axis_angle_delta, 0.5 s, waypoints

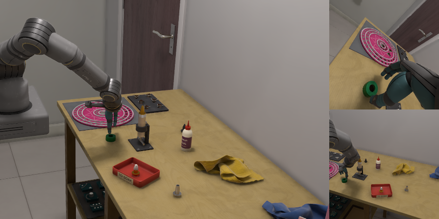R 403 -79 852, 0 0 -100, 47 88 0, 50, tips 13 8 104, 20 70 105, 5 71 105. Base. Camera -100 -1589 1618, 39 83 -39, 91 -40 7

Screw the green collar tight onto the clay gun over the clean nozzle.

position: 0.1 0.1 -3.7; rotation: -0.77 0.57 0.29 0.1; gripper: 5.1; thumb: 0.0 0.0 0.0; index: 0.0 0.0 0.0; middle: 0.0 0.1 0.0
base: 0.0 0.0 0.0
